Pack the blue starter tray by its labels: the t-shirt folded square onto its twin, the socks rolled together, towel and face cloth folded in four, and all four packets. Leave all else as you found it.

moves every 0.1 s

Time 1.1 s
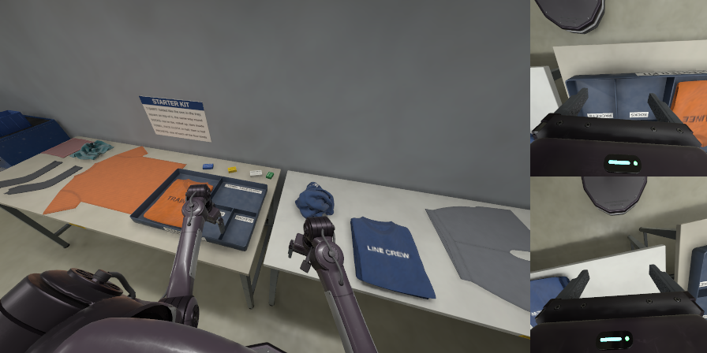C541 R534666321500600500407500537110e549627233 L436673361500600500407500537110e445628271 E522542

R501499499 L501499499
E509500
E533499
R500500498 L500499498 E566498
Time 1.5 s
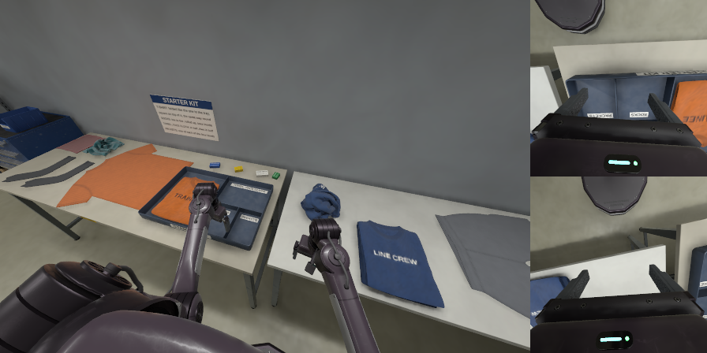C541 R540666318500600500410500544110e549627229 L446673365500600500410500544110e448628275 E526541

E599497
E621497
E629496
E620496
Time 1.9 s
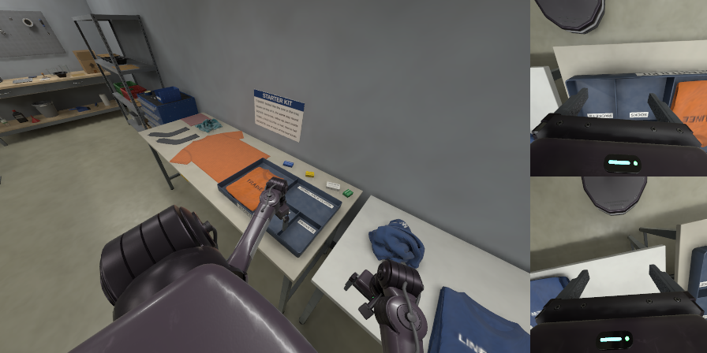C540 R577666285500600500443500582110e541627203 L518674373500600500443500582110e475628293 E555541

E597497
E562498
hold
hold
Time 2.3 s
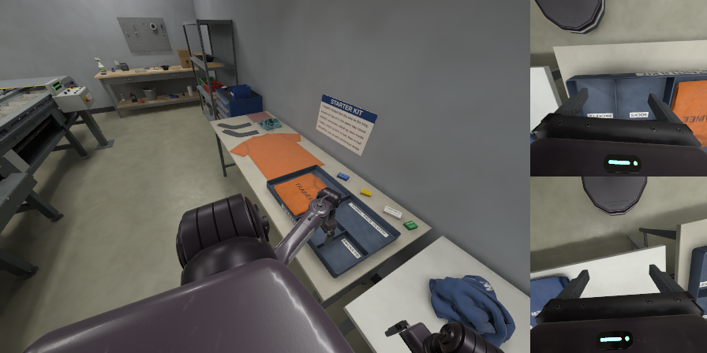C540 R589666261500600500467500594110e532627192 L555674362500600500467500594110e493628296 E571540

hold
hold
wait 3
E489504
E465512
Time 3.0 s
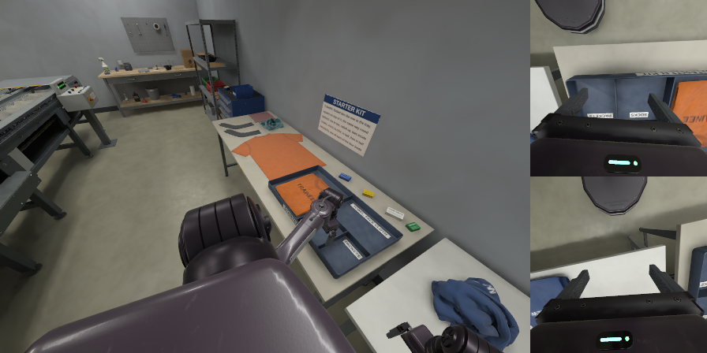C540 R589666262500600500467500594110e532627192 L555674362500600500467500594110e493628296 E571540

E433522
E400532
E374540
E357546
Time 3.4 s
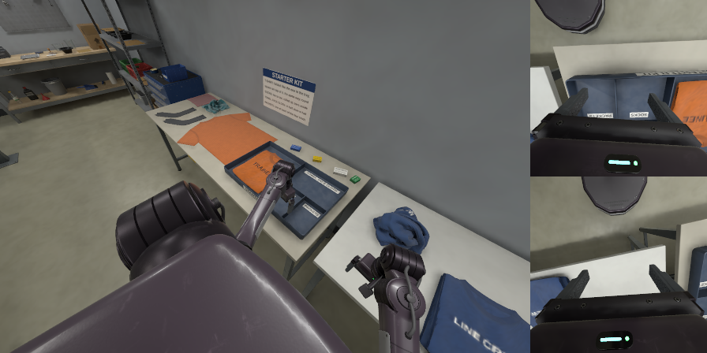C547 R571664294500600500435500576110e543625209 L503671375500600500435500576110e469626292 E550547

E351548
E356546
E371541
E397533
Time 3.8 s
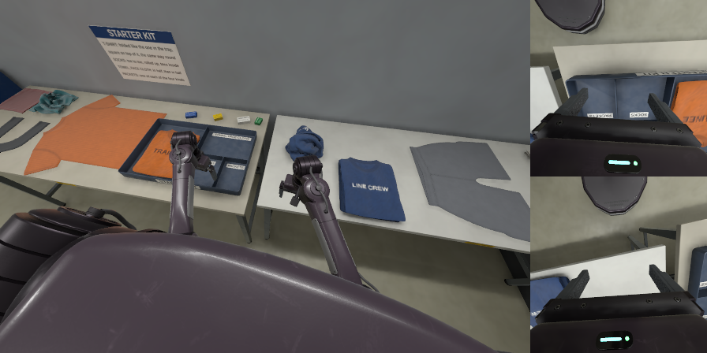C558 R520661329500600500403500523110e548622244 L418668355500600500403500523110e439623267 E514559

R501499499 E431522
hold
hold
hold
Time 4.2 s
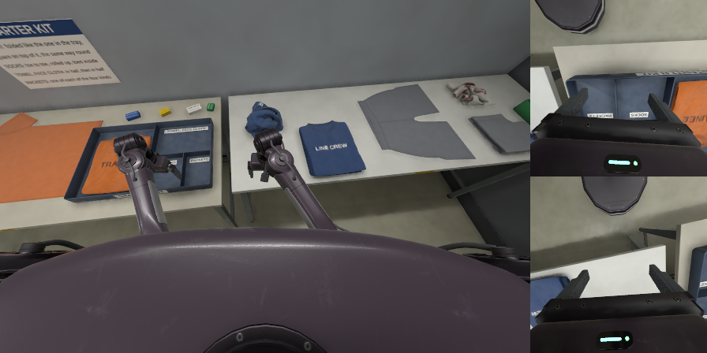C563 R498659333500600500400500500110e544621257 L392667335500600500400500500110e434622254 E500563

hold
hold
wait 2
B500503501
B500510504
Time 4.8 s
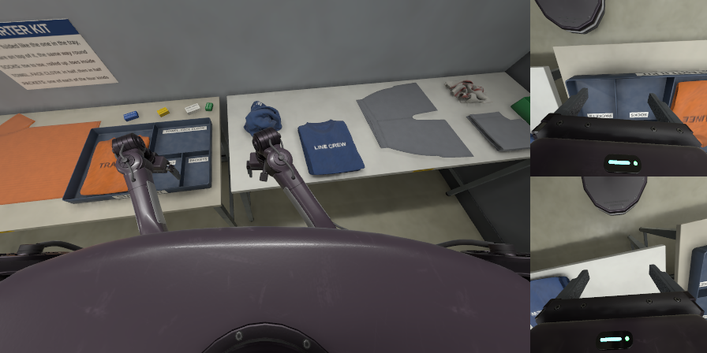C563 R497659333500600500400500499110e544621257 L391667334500600500400500499110e433622254 E500563

B500521508
B500533512
B499542515
B499548517
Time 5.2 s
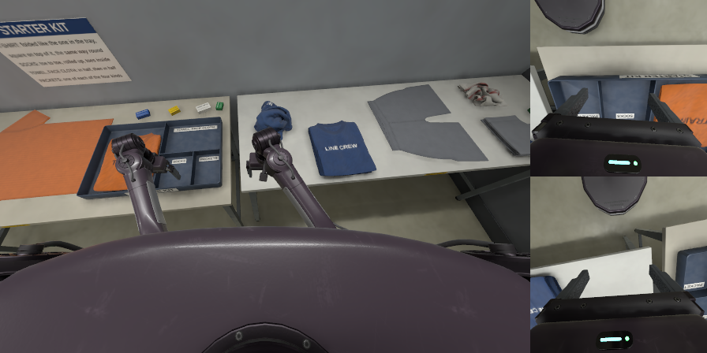C563 R496659333500600500400500499110e542621257 L390667333500600500400500499110e431622254 E500563

B499551519
B499552519
B499550518
B499545516
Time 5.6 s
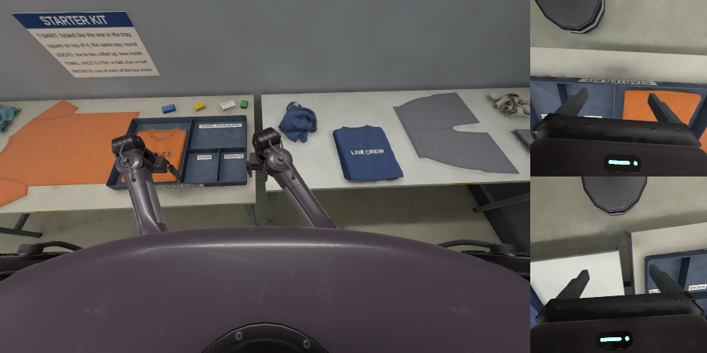C563 R497659333500600500400500499110e542621258 L392667333500600500400500499110e431622253 E500563

B500538514
B500530511
B500520508
hold
